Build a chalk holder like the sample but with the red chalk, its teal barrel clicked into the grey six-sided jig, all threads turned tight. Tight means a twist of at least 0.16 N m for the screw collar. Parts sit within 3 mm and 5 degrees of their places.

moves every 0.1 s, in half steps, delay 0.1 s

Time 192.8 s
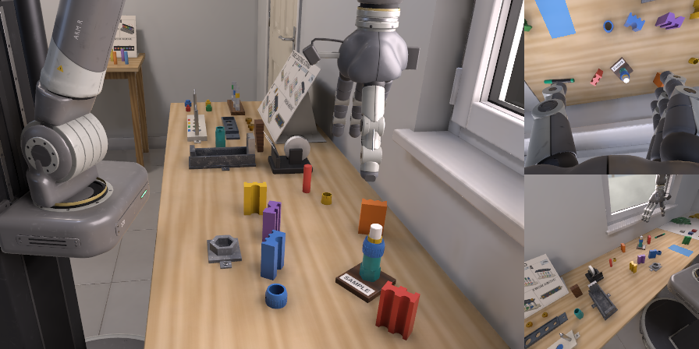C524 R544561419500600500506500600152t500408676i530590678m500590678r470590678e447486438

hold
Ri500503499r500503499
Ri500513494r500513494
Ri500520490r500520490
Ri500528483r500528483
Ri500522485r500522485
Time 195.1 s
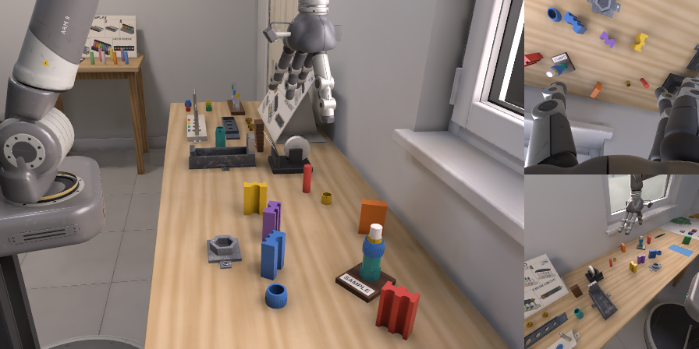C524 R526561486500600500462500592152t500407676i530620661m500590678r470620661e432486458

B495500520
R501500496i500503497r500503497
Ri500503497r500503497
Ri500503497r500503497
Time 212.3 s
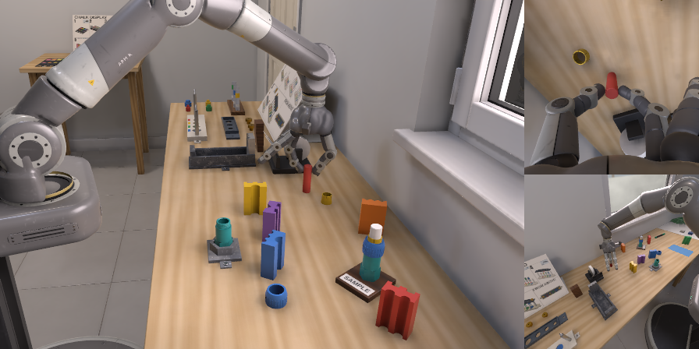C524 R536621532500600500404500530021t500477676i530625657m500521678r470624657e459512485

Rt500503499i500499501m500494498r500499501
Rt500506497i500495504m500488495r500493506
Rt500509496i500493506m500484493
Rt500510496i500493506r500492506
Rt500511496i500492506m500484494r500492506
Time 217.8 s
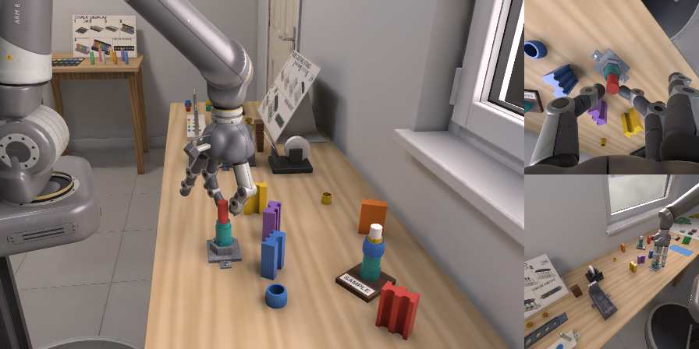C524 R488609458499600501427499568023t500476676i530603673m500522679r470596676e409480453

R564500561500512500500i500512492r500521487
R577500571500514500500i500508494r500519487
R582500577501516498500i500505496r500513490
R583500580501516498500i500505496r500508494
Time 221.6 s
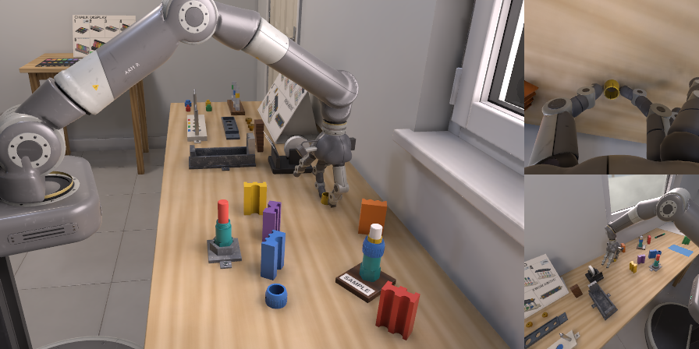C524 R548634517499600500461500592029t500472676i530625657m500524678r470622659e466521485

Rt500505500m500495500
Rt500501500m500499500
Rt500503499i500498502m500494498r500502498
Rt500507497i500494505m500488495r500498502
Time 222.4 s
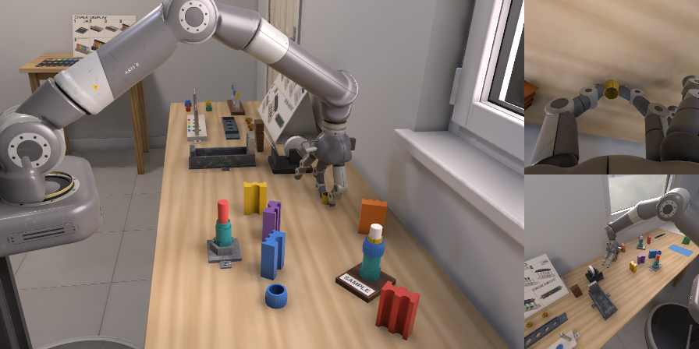C524 R548634517499600500461500592021t500476675i530617663m500520677r470615666e466521485

Ri500492505r500493505
R500496500i500492505r500496502
R500480500i500492505r500497502
R500458500i500492505
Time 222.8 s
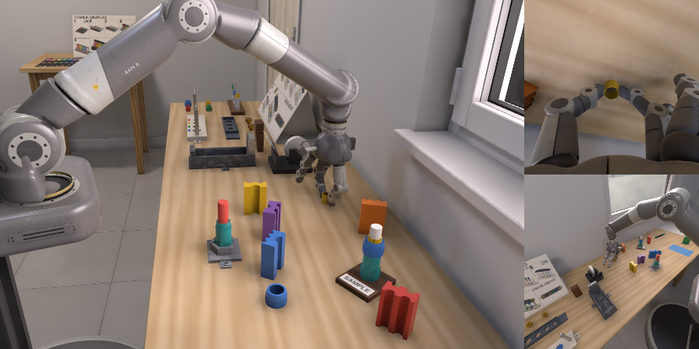C524 R548633517499600500461500592021t500476675i530607669m500520677r470607671e466521485

R497432498i500492504r500496502
R493410492500504500500i500492504r500498501
R481398481500510500500e458450489
R466398468500514500500i500496502r500497502
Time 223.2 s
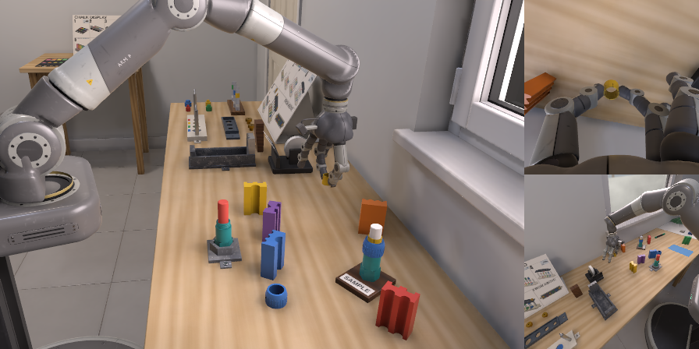C524 R547616516500600500463500593021t500476675i530598675m500520677r470604672e462515483

R448412452499514502500
R435432436500514503500
R425458426500516503500r500500499
R417478420498516503500
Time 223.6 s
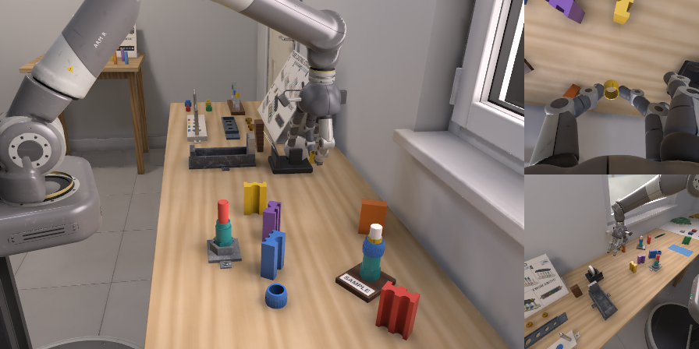C524 R535599504500600501474499596021t500476675i530595676m500520677r470601674e448500476

R414492418498514503500r500500499
R414500418500516503500r500495502
R414502418500516503500r500493503
R414500418499516504500
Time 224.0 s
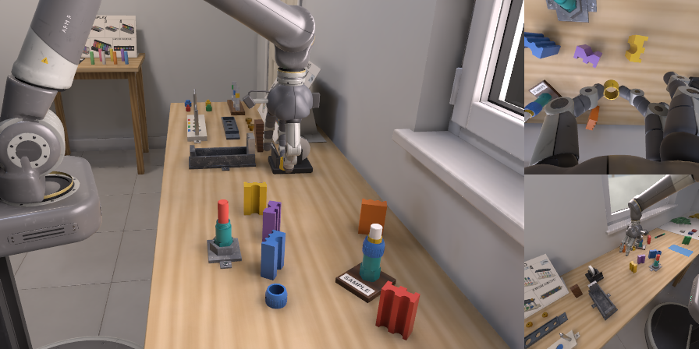C524 R516597486500600501486499599021t500476675i530595676m500520677r470599674e431488466

R414500418499514504500
R417502417499514502500
R422502424499514502500
R429502434500512503500
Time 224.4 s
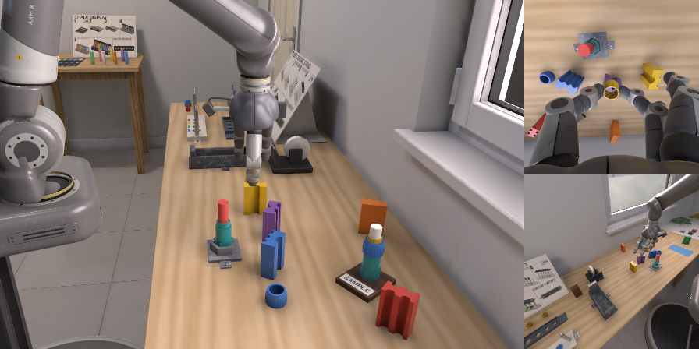C524 R497597468499600502497498600021t500476675i530595676m500520677r470595676e414481457

R448502450500510503500
R464504464498506503500
R479504477498504503500
R488504489
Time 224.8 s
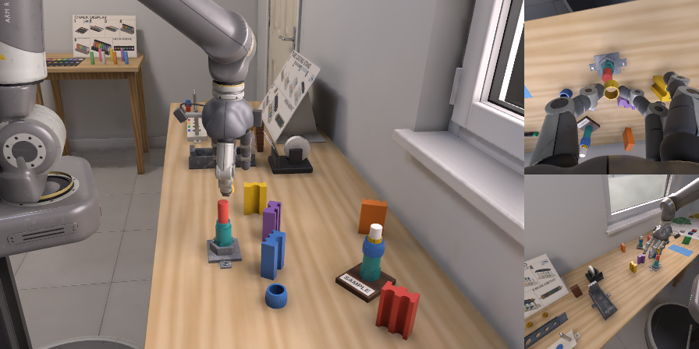C524 R487598457498600502503498600021t500476675i530595676m500520677r470595676e403479452

R494502495
hold
hold
hold
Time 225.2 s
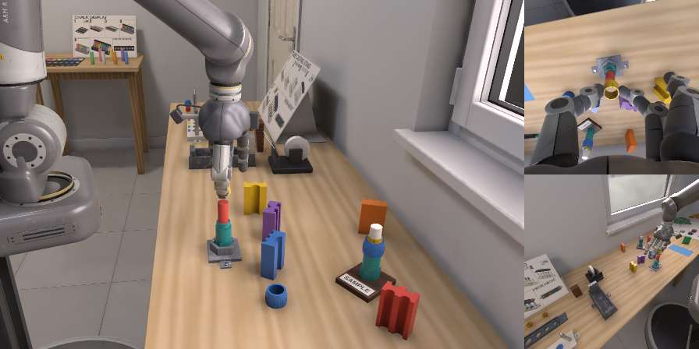C524 R486598456498600502504498600021t500476675i530595676m500520677r470595676e402479451

hold
R500512497
R500522497
R500524497
R500520497
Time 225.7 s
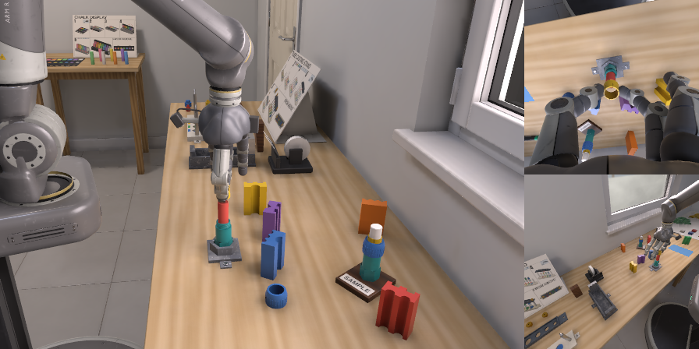C524 R485601456497600502504498600021t500476675i530595676m500520677r470595676e403479452

R498516499
R500516500
R500526500
R500534500
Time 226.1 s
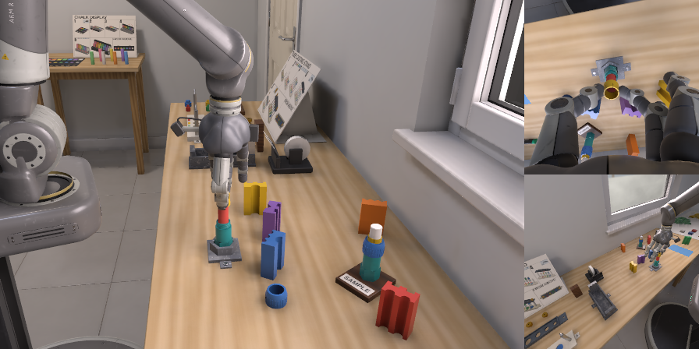C524 R485605456497600502504498600021t500476675i530595676m500520677r470595676e406480453

R500536500
R500534500
R500526500
R500518500
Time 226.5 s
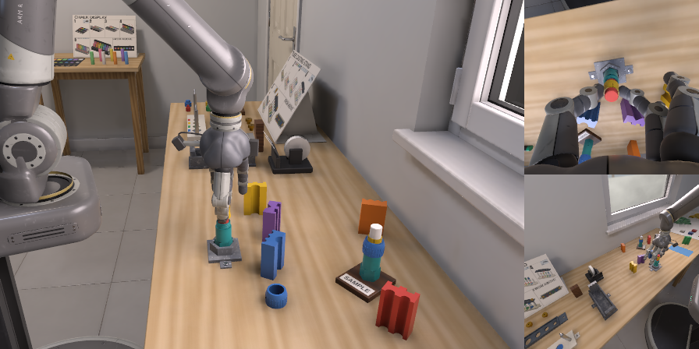C524 R485612456497600502504498600021t500476675i530595676m500520677r470595676e411481454

hold
R500502500
hold
hold
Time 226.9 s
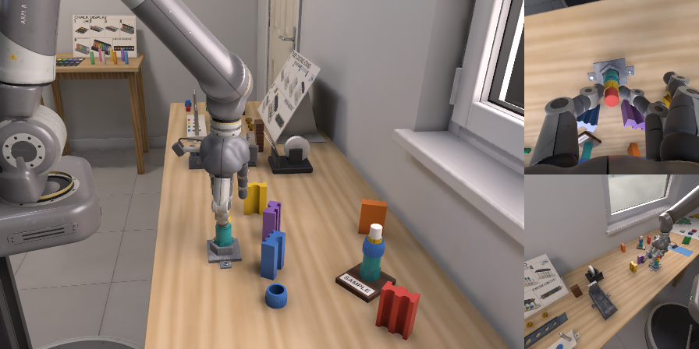C524 R485615456497600502504498600021t500476675i530595676m500521677r470595676e413481455

Rt500507498m500489497
R500500500t500502499m500496499
R500498500t500499500m500501500
R500494500t500498500m500502500
R500478500t500497500m500503500
R501460498500502500500t500496500m500504500
R504434495500518500500t500487500i500514492m500512500r500514493
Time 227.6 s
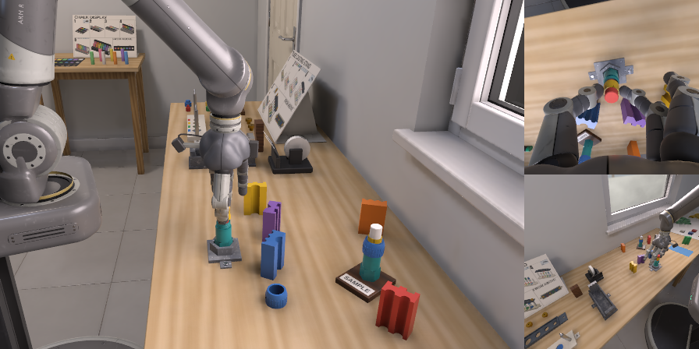C524 R485611456498600502504498600027t500474675i530595676m500524678r470595676e411481454

R511422485500536500500i500517491m500513500r500517491
R533438455498548499500t500490500i500517490r500517490
R555466424498554499500i500514490r500516489
R566488409499556502500i500513490r500513490
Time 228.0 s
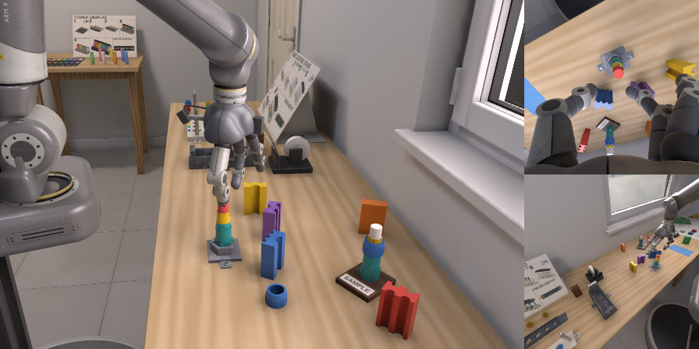C524 R491597449499600502532499595051t500462675i530612667m500536678r470612667e404480452

R567500405499558502500m500501500r500509492
R565514407498558499500i500506495r500505496
R562532412497556498500i500503498
R553558424497556498500e590532506
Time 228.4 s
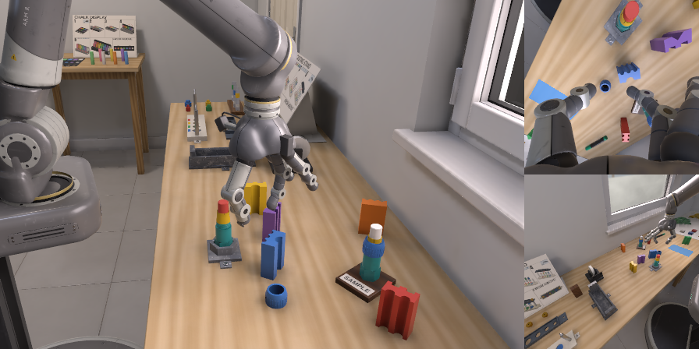C524 R505598428499600502570499571053t500461675i530623658m500537678r470624657e420483452

R542580442497554498500
R528588466498542499500
R513584482498528499500
R503566492
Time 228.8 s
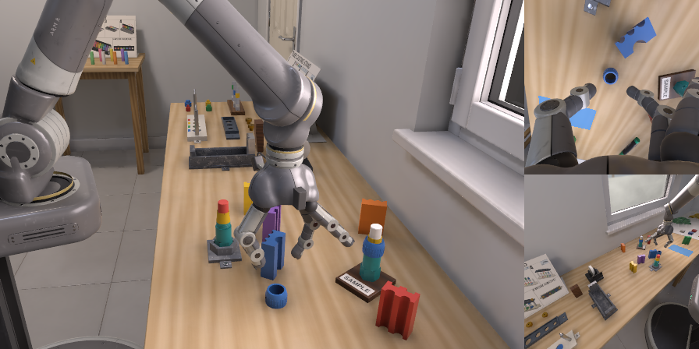C524 R514615417499600501591501541053t500461675i530625657m500537678r470625657e439490453

R500546500498502499500
R499528502
R499516502500500497500
hold
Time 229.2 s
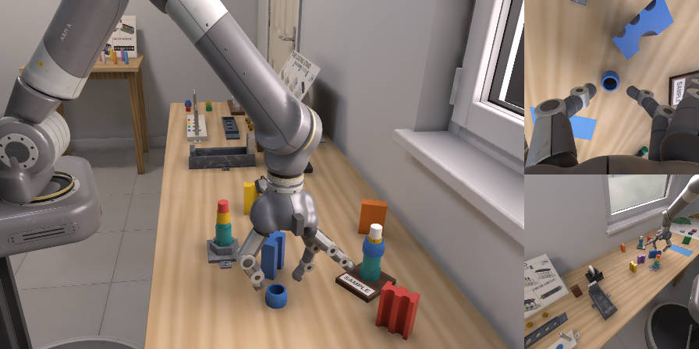C524 R514625417499600500592501538053t500461675i530625657m500537678r470625657e446494453

hold
R500500500
hold
hold
R497516500
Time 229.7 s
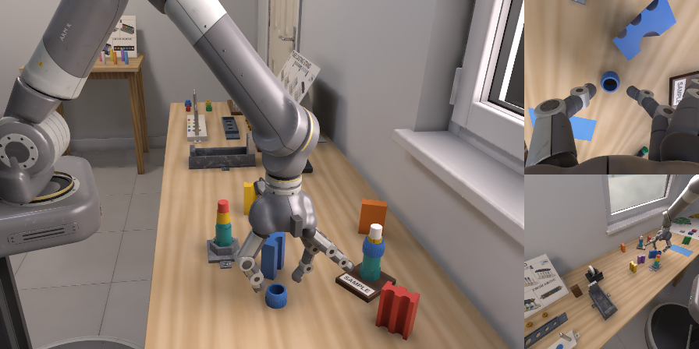C524 R514625417500600500592500538053t500461675i530625657m500537678r470625657e446494453

R497534500
R498540499
R498534499
R499518502
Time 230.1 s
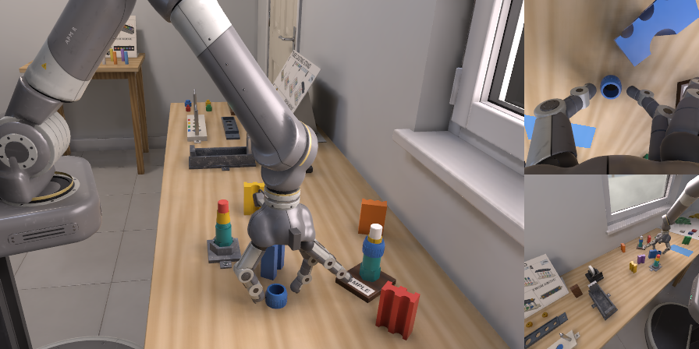C524 R513632416500600500592500538053t500461675i530625657m500537678r470625657e449496452

hold
hold
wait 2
Rt500504500m500495500
hold
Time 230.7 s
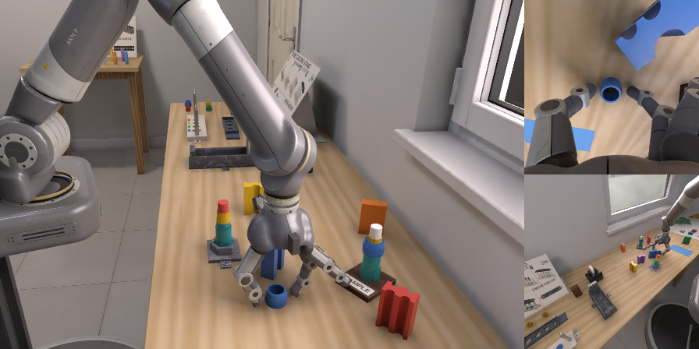C524 R513633417500600500592500538053t500461675i530625657m500537678r470625657e450497452

Rt500504500
Rt500504500m500495500
Rt500504500m500495500
Rt500504500
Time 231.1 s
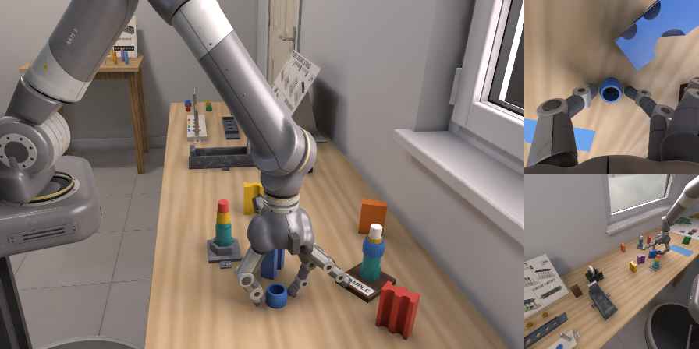C524 R513633417500600500592500538044t500465675i530625657m500532678r470625657e450497452

Rt500504500m500495500
Rt500502500m500496499
Rt500509498i500497503m500485496r500497503
Rt500516495i500493506m500475491r500493506
Rt500518494i500491507m500472489r500493506
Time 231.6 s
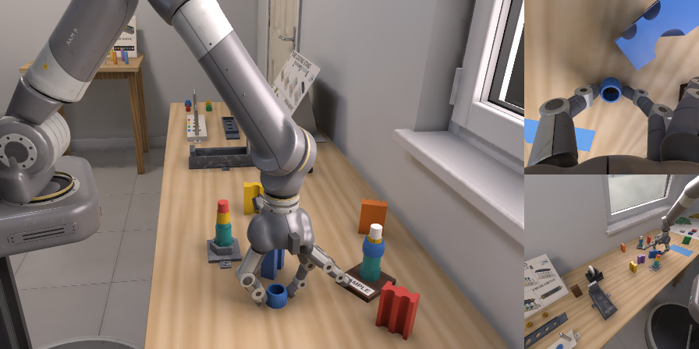C524 R513633417500600500592500538036t500468676i530623658m500527678r470623658e450497452

Rt500520494i500492506m500471489r500492506
Ri500492506r500492506
Ri500492505r500492506
Ri500492505r500492505
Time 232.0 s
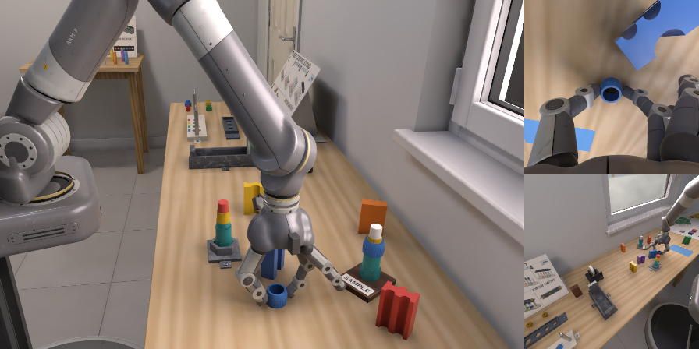C524 R513633417500600500592500538035t500469675i530613666m500527678r470613666e450497452

R500490500i500492505r500492505
R500470500i500492505r500494504
R499440502500494500500i500492505r500493504
R496414505500482500500
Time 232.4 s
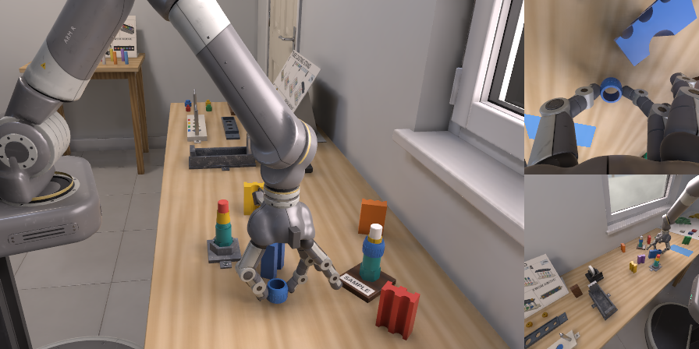C524 R513629417500600500592500539035t500469675i530603673m500527678r470605672e448496452

R489400515500462500500i500496502r500497501
R479396529499438502500i500499500r500498501
R466406550499424502500i500499500r500497501
R452424569500420503500i500498500r500496502
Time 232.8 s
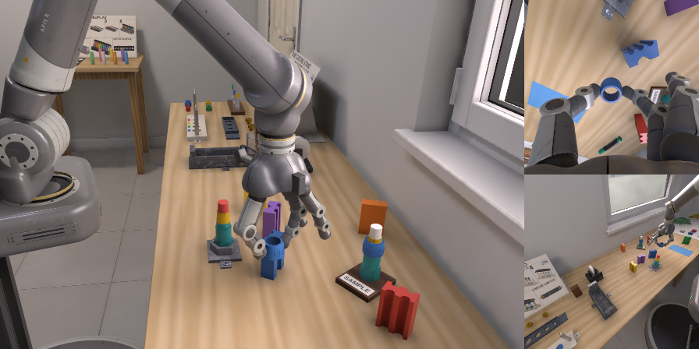C524 R510607421501600500572500569035t500469675i530598675m500527678r470600674e433487452

R442448584500418503500
R437470590500420503500i500497501r500497501
R436488592500422503500
R437498590502424501500
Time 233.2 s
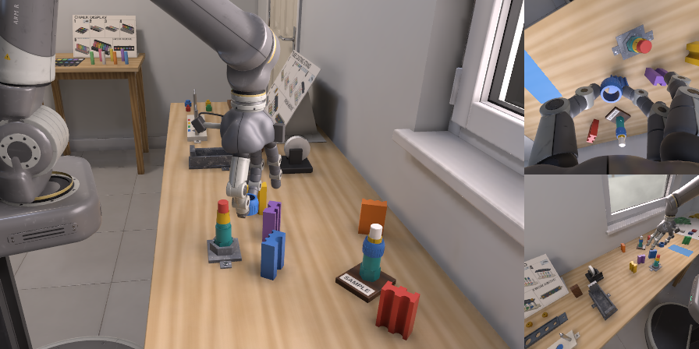C524 R497596440500600500519500598035t500469675i530595676m500527678r470595676e412481452

R446504577502436501500
R460508555500454503500
R475512534500472503500
R489514519502486501500
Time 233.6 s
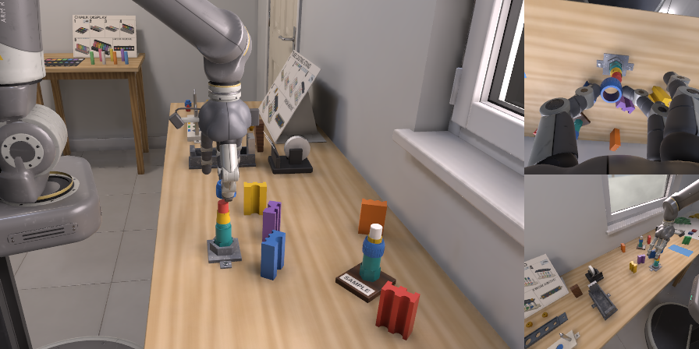C524 R486598454500600499476501597035t500469675i530595676m500527678r470595676e401479451

R497510508
hold
R498502499500500500500
hold
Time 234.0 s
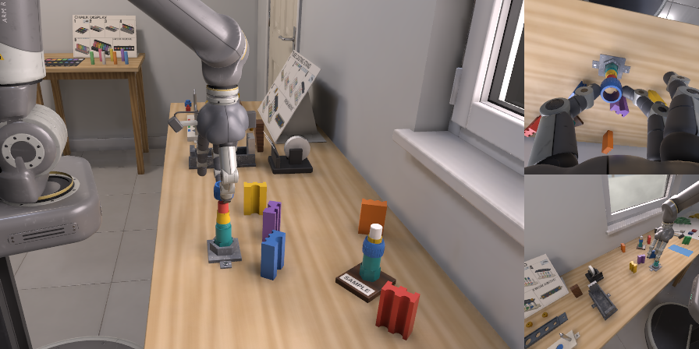C524 R485599456500600500472500596035t500469675i530595676m500527678r470595676e401479451

hold
hold
R500514500
R497528500
R498536499
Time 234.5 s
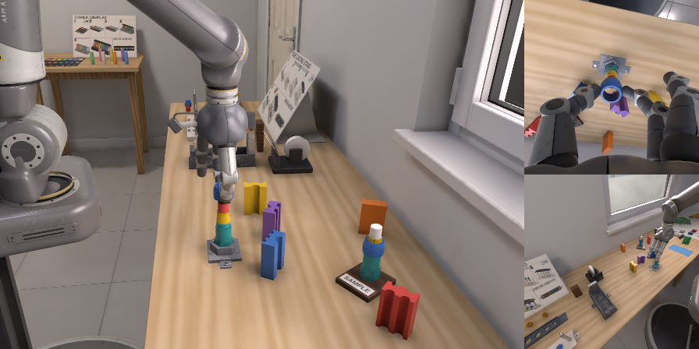C524 R485601456500600500472500596035t500469675i530595676m500527678r470595676e401479452

R500536500
R500536500
R500532500
R500526500
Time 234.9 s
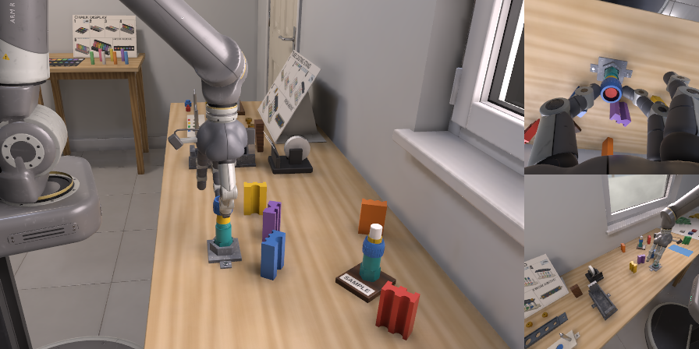C524 R485609456500600500472500596035t500469675i530595676m500527678r470595676e406480453

R498524499
R500522500
R500516500
R500508500
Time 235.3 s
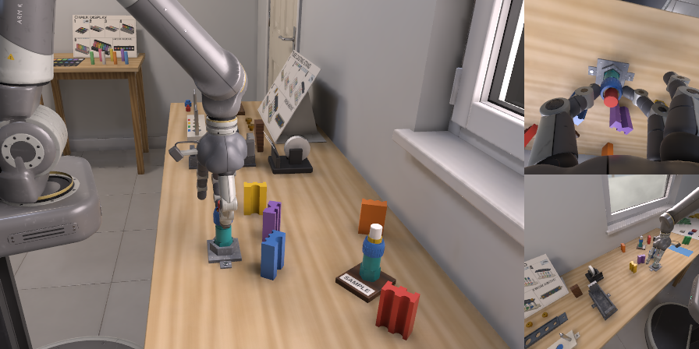C524 R485615456500600500472500596035t500469675i530595676m500527678r470595676e410481454

hold
hold
Ri500512494r500512494
hold
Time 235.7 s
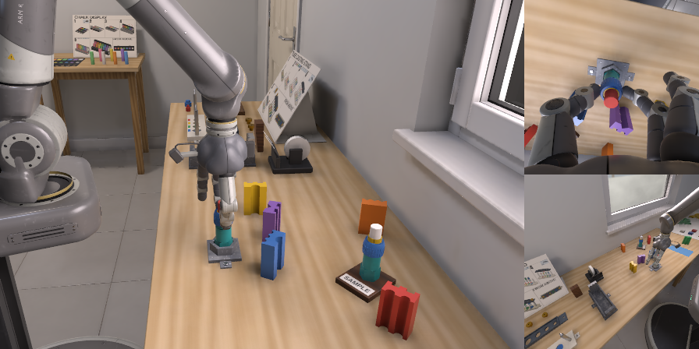C524 R485615456500600500472500596035t500469675i530595676m500527678r470595676e411481454

Ri500511494r500511494
Ri500511493r500511493
Ri500511493r500511493
Ri500511492r500511492
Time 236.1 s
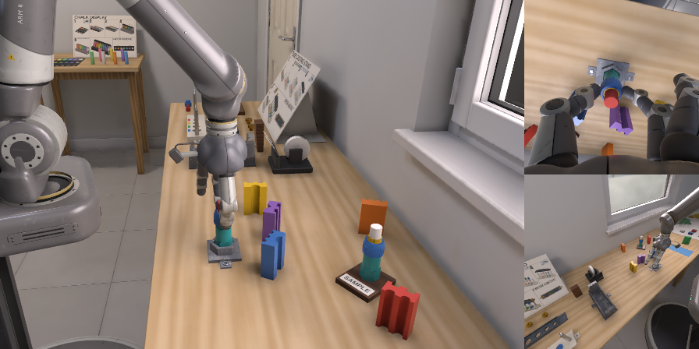C524 R485615456500600500472500596035t500469675i530610668m500527678r470610668e411481454

Ri500510492r500510492
Ri500510492r500509492
hold
hold
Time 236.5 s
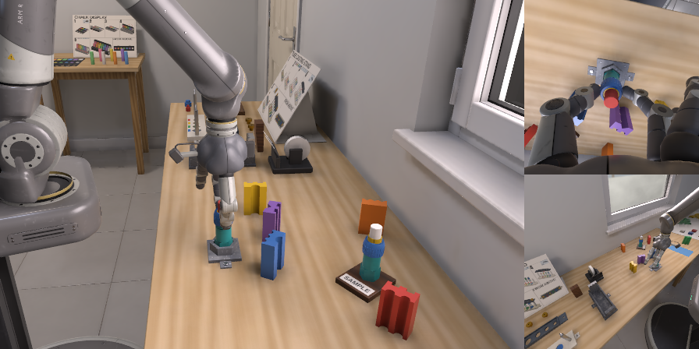C524 R485615456500600500472500596035t500469675i530624658m500527678r470623658e411481454

R500506500500522500500
R500506500500548500500
R499506502499572502500
R500506503499588502500
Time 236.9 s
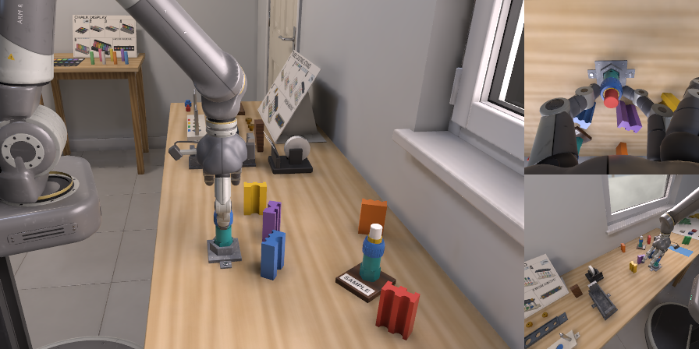C524 R485615456500600500497500600035t500469675i530626656m500527678r470625656e411481454

R500506503500596500500
R500506503500596500500
R503506502500596500500
R503506502500598500500
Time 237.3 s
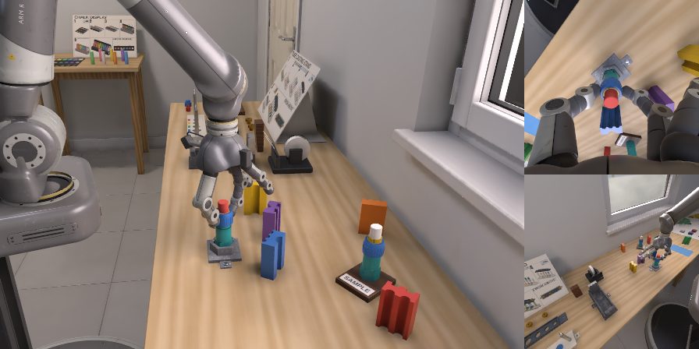C524 R485615456500600500564500577035t500469675i530626656m500527677r470625656e411481455

R503506502500596500500
R503506502500596500500
R503506502500596500500
R504506501501596498500
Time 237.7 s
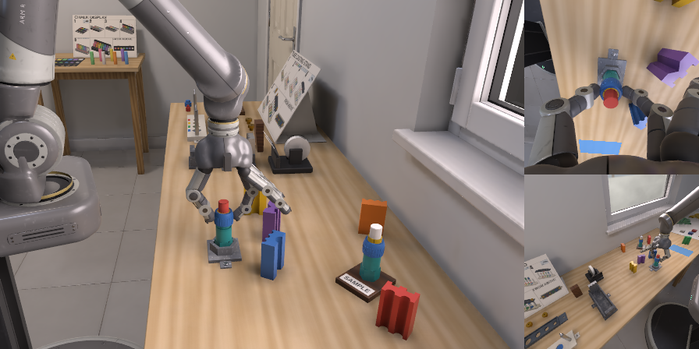C524 R485615456500600500599500513035t500469675i530626656m500527677r470625656e412481455

R504506501501596498500
R504506501500596500500
R504506501500596500500
R503506500500596500500
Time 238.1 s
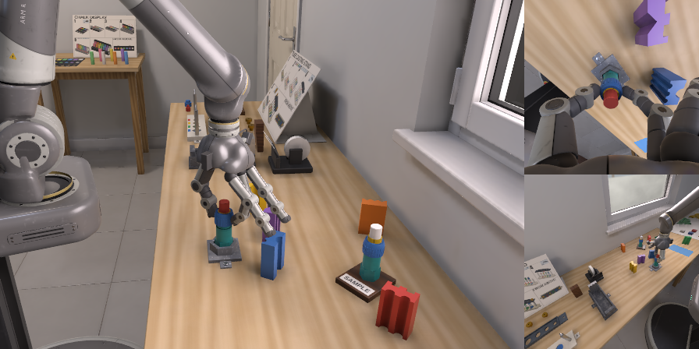C524 R486615456500600500582500442035t500469675i530626656m500527677r470625656e412481456

R502506497498596499500
R502506497498596499500
R501506498500596500500
R501506498500596500500
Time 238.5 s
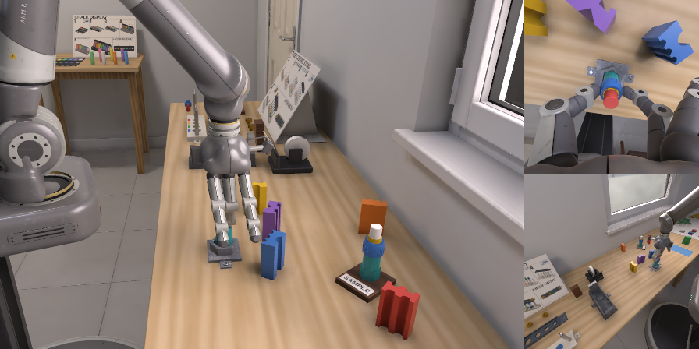C524 R486615456500600500521500402035t500469675i530626656m500527677r470625656e412481456

R501506498500596500500
R500506497500596500500
R500506497500596500500
R498506499500596500500
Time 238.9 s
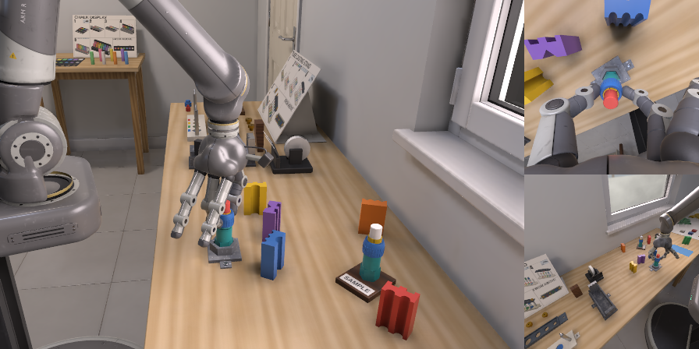C524 R486615455500600500450500414035t500469675i530626656m500527677r470625656e412481457

R498506499500596500500
R498506499499596502500
R498506499499596502500
R500506500500584500500
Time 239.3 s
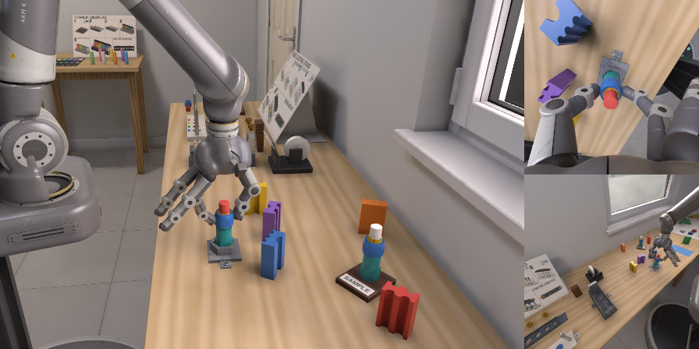C524 R485615455500600500405500470035t500469675i530626656m500527677r470625656e411481457

R498506499500566500500e502500511
R498506499500540500500
R500506500498516499500
hold
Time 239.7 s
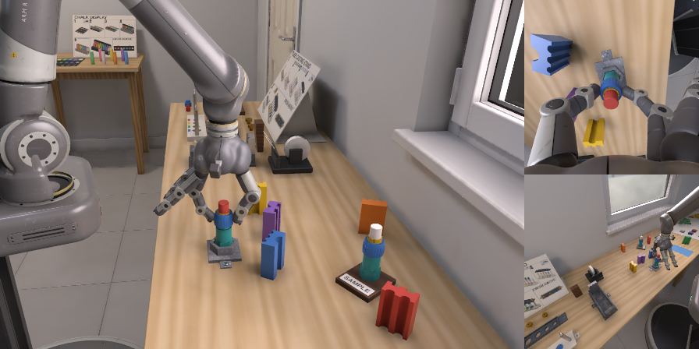C524 R485615455500600500401500512035t500469675i530626656m500527677r470625656e411481459

R500506500500500500500
hold
Rt500517495i500502498m500474491r500501500
Rt500508498i500501499m500488497
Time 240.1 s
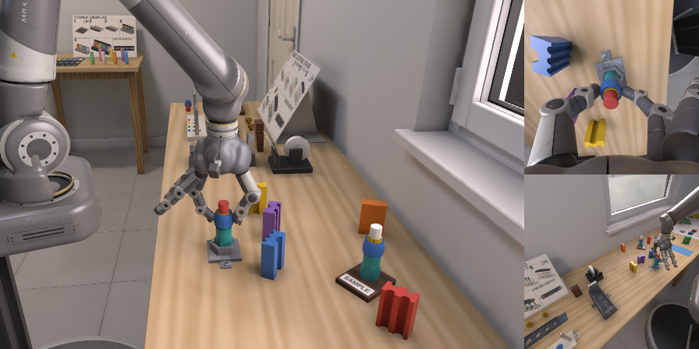C524 R485615455500600500401500512035t500469675i530626656m500527677r470625656e411481459

R500504500500498500500t500499500i500499500m500500501r500499500
R500502500500494500500t500498500m500501500
R500500500500490500500t500497500m500502500
R500498500500476500500t500496500i500503497m500503499
